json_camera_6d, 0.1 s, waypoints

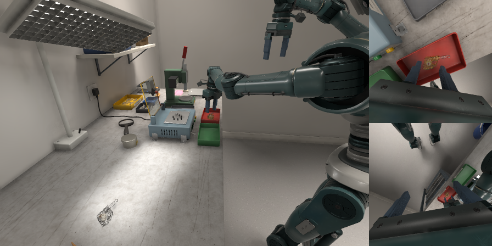R 376 -282 797, 3 90 44, -81 28 -51, 110. L 150 -77 1086, -2 88 48, 77 -29 57, 45. Camera 476, -3 -90 -44
{"right": {"position": [0.376, -0.282, 0.797], "rotation": [0.580, 0.347, -0.737, -0.814, 0.276, -0.510], "gripper": 0.110}, "left": {"position": [0.150, -0.077, 1.086], "rotation": [-0.637, -0.376, 0.672, 0.770, -0.294, 0.566], "gripper": 0.045}}

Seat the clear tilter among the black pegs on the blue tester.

{"right": {"position": [0.376, -0.282, 0.797], "rotation": [0.580, 0.347, -0.737, -0.814, 0.276, -0.511], "gripper": 0.110}, "left": {"position": [0.150, -0.084, 1.083], "rotation": [-0.637, -0.375, 0.673, 0.771, -0.295, 0.565], "gripper": 0.045}}
